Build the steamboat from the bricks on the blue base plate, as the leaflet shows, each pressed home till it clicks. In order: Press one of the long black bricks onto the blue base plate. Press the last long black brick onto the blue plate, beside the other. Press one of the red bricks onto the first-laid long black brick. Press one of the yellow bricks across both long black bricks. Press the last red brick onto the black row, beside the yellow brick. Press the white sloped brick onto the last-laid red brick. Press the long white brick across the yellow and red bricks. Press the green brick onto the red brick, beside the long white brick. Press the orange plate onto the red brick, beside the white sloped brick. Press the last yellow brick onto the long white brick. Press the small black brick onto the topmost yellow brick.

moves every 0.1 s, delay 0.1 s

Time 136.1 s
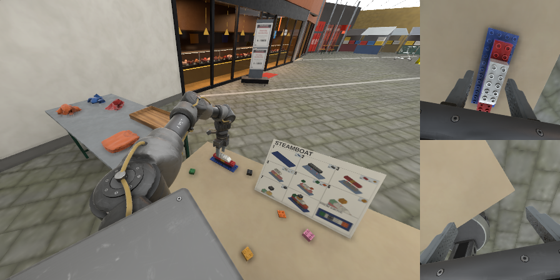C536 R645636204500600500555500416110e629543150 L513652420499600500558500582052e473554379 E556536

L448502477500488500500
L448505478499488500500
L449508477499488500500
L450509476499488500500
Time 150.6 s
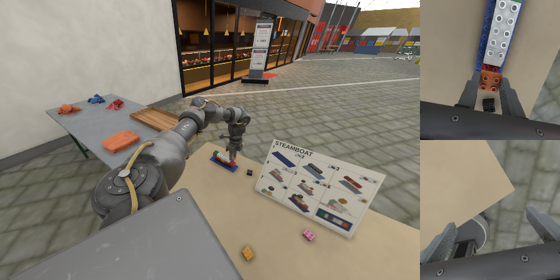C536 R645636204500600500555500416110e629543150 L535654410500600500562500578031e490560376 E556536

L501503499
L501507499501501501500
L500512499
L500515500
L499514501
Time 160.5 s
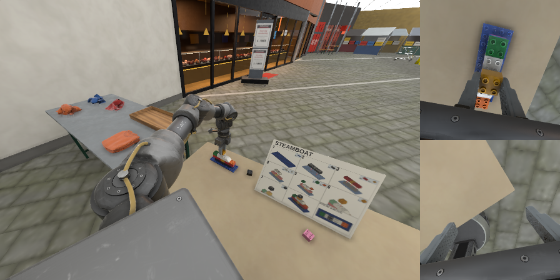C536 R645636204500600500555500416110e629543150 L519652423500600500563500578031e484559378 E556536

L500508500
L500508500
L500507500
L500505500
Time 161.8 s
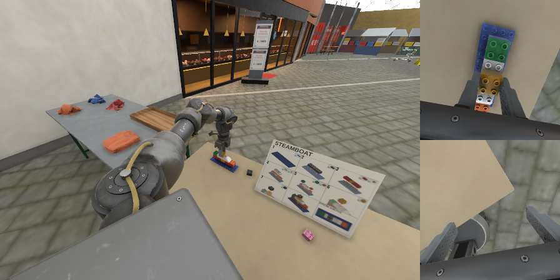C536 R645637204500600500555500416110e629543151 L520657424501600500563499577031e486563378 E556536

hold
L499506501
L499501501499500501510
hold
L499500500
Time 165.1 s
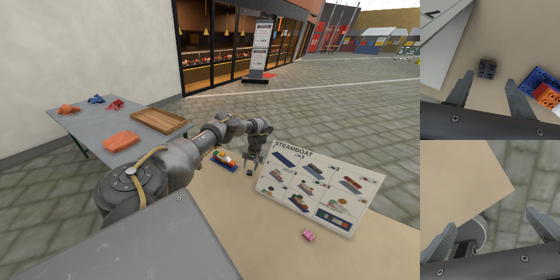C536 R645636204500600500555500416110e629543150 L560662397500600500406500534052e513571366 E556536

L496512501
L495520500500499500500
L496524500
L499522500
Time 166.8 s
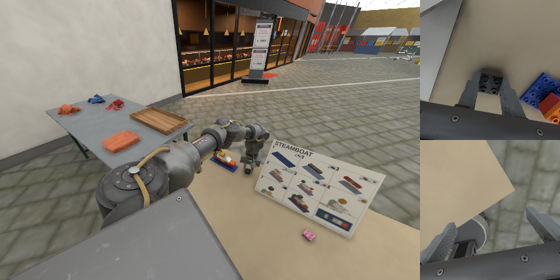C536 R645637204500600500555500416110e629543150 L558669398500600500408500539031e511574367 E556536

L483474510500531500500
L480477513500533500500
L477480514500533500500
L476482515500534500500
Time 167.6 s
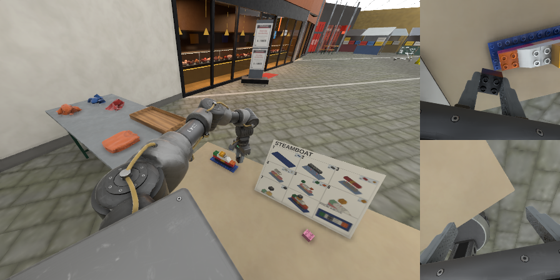C536 R645637204500600500555500416110e629543150 L542653408500600500470500595031e495559375 E556536

L473487517500534501500
L473488517500533500500
L474488517500533500500
L473489517500534500500
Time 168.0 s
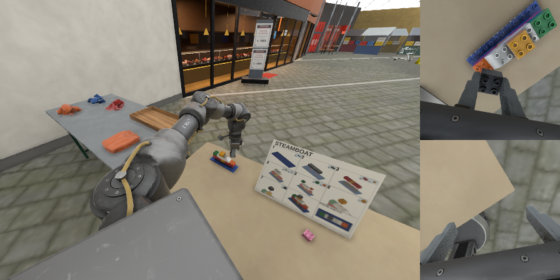C536 R645637204500600500555500416110e629543150 L532648415500600500514500599031e488554377 E556536

L473491517500534500500
L474494517500531500500
L480501513500525500500
L487508508500517500500
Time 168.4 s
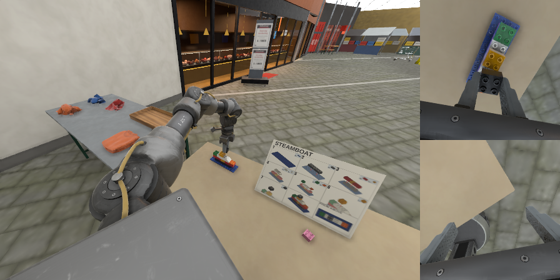C536 R645636204500600500555500416110e629543150 L522645421500600500554500584031e484551378 E556536

L494508503
L498504501
hold
hold
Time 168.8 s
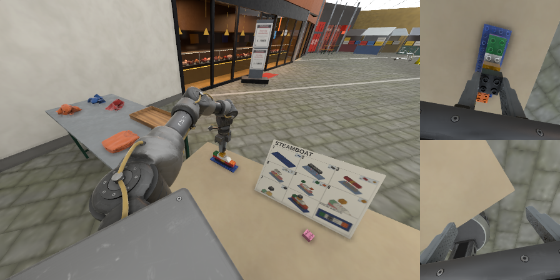C536 R645637204500600500555500416110e629543150 L520647423500600500563500578031e484552378 E556536

L501500500500501500500
hold
L500503500
L500506500501500499500
L500507500
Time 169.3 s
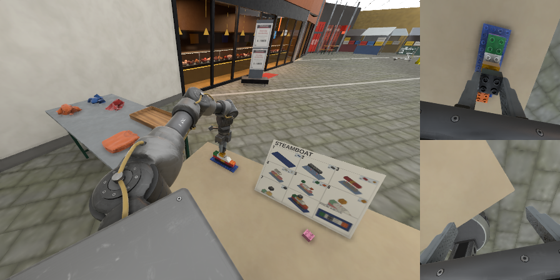C536 R645637204500600500555500416110e629543150 L520648423500600500563500577031e484553378 E556536

L500507500
L500506500
L500506500
hold
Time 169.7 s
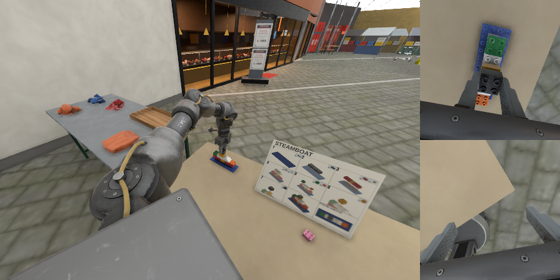C536 R645636204500600500555500416110e629543150 L520651423501600501563499577031e484554378 E556536

hold
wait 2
L500500500
L500498500
L499498500
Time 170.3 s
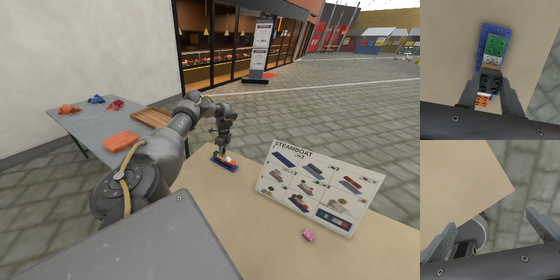C536 R645637204500600500555500416110e629543150 L520651423501600501564499577031e484554378 E556536

L499498499500500501500
L499501499
L500504499
hold
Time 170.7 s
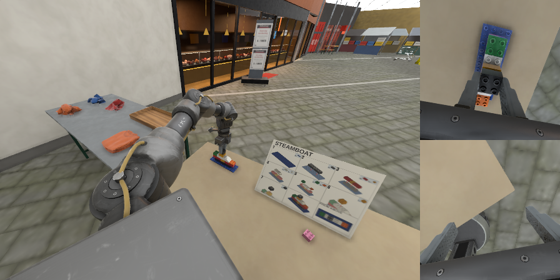C536 R645636204500600500555500416110e629543150 L520650423500600501564499577031e484554378 E556536

hold
hold
L500504500
L500508500499500500500
L500511500
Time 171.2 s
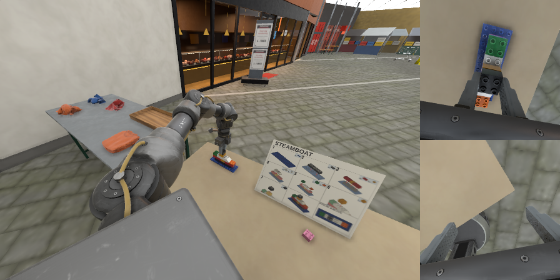C536 R645637204500600500555500416110e629543151 L520651423500600501563499577031e485555378 E556536

L500512500
L500511500
hold
hold
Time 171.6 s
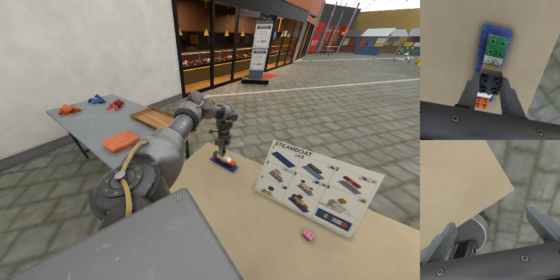C536 R645637204500600500555500416110e630544151 L520652423500600500563499577031e486556378 E556536

L499505500
L499501500499500500510
L499500500
hold
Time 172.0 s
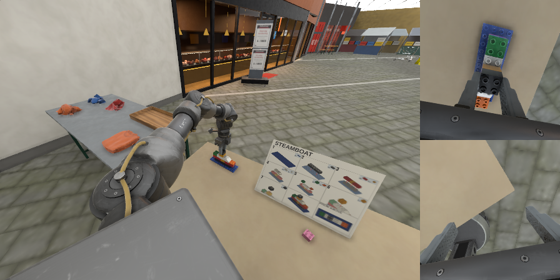C536 R645636204500600500555500416110e629543150 L520652422500600500563500577031e484555377 E556536

hold
L500498499500500500511
L501489500
L501479497
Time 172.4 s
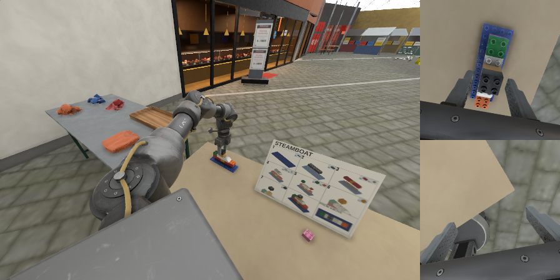C536 R645636204500600500555500416110e629543150 L520651422500600500563500577052e484555378 E556536

L500472484e479482502
L499472467e466483503
L498478453e459489503
L498486445e463491501
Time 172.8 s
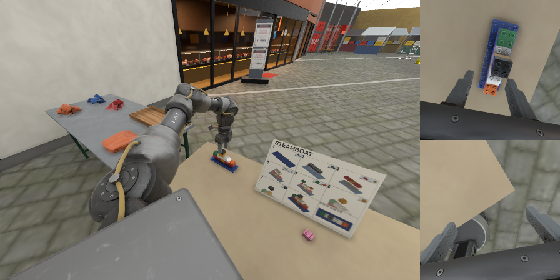C536 R645636204500600500555500416110e629543150 L520640412500600500563500577052e473548379 E556536

L498494441e470495500
L499498440e477500500
L500499440e486497499
L499501439
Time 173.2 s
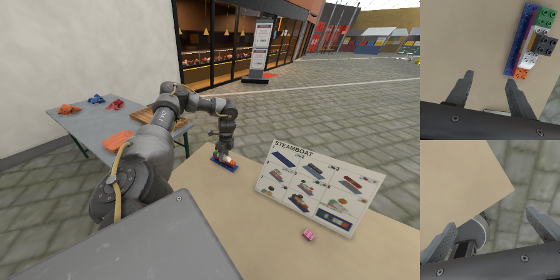C536 R645636204500600500555500416110e629543150 L519639390500600501563499577052e464547378 E556536

L498501438
L498500439
L498501439
L499501442
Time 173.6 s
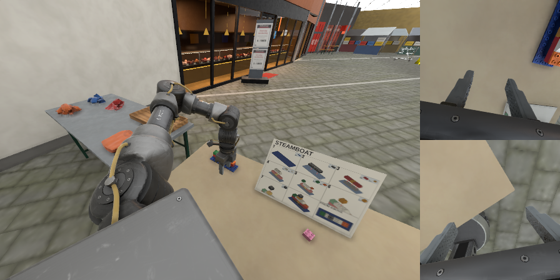C536 R645635204500600500555500416110e629543150 L518638366500600501563499577052e464546378 E556536

L499500452
L499500465e515496500
L499500480
hold
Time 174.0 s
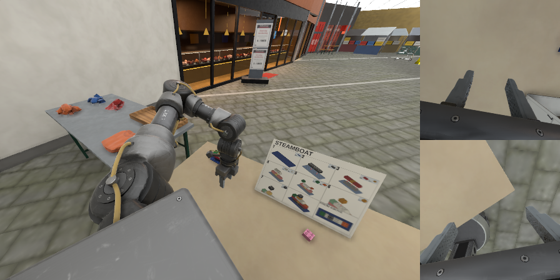C536 R645636204500600500555500416110e629543150 L518638352500600500563500577052e469545379 E556536

hold
hold
hold
L500500500
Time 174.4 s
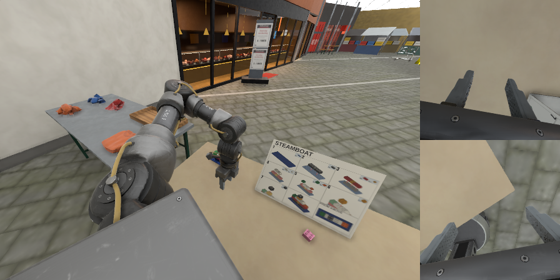C536 R645636204500600500555500416110e629543150 L518639351500600500563500577052e469545378 E556536

hold
hold
hold
hold
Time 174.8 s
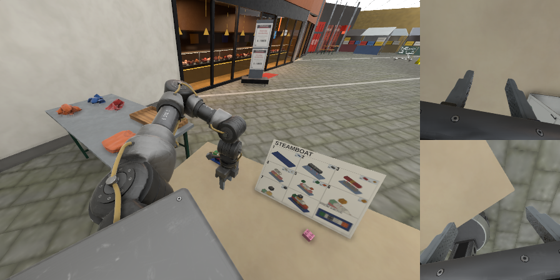C536 R645636204500600500555500416110e629543150 L518639352500600500563500577052e469545378 E556536

hold
hold
hold
hold
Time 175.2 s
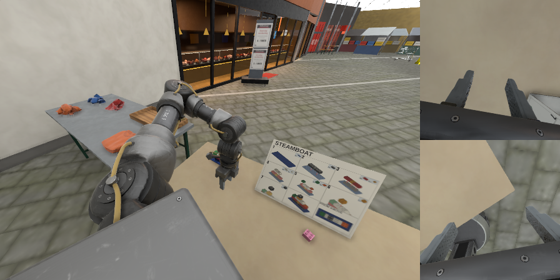C536 R645636204500600500555500416110e629543150 L518639352500600500563500577052e469545378 E556536

done
